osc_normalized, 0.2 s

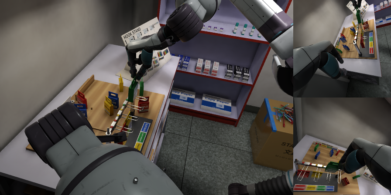R 669 -17 327, 11 3 -99, 96 -28 10, 0, tips 21 46 153, 26 63 155, 8 56 78. L 711 332 253, 0 0 -100, -57 82 0, 11, tips 21 -36 153, 23 -81 155, 9 -54 93. Base. Camera 482 660 756, 16 -78 -60, -96 -26 8

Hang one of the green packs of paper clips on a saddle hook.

[-0.239, -0.033, -0.072, 0.001, -0.007, 0.045, 1.00, 0.000, 0.000, 0.000, 0.000, 0.000, 0.000, 0.000, 0.000, 0.000, 0.000, 0.000, 0.000, 0.000, 0.000, 0.000, 0.81, 0.000, 0.000, 0.000, 0.000, 0.000, 0.000, 0.000, 0.000, 0.000, 0.000, 0.000, 0.000]
